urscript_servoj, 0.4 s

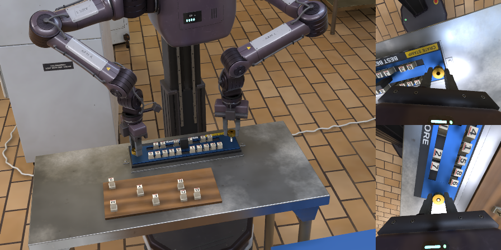R joints 83 79 -124 126 -56 -24 -149, 278 -309 44, 0 0 -100, 99 16 0, 29. L joints 80 16 -110 107 -70 -15 149, 336 20 63, 0 0 -100, 51 86 0, 29. Torso joints 877. Base. Camera 1735 -615 1118, -79 27 -55, 35 94 -4
servoj([1.4558, 1.3782, -2.1688, 2.1963, -0.9721, -0.4147, -2.6086]) # right
rq_move(188) # right
servoj([1.4015, 0.2803, -1.9247, 1.8654, -1.2291, -0.2699, 2.6079]) # left
rq_move(189) # left
set_torso([0.877])
set_base([0.000, 0.000, 0.0000])

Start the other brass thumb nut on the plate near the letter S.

servoj([1.4544, 1.3798, -2.1700, 2.1965, -0.9677, -0.4164, -2.6124]) # right
rq_move(255) # right
servoj([1.3840, 0.2767, -1.9368, 1.8458, -1.2117, -0.2845, 2.5913]) # left
rq_move(254) # left
set_base([0.000, 0.000, -0.0002])
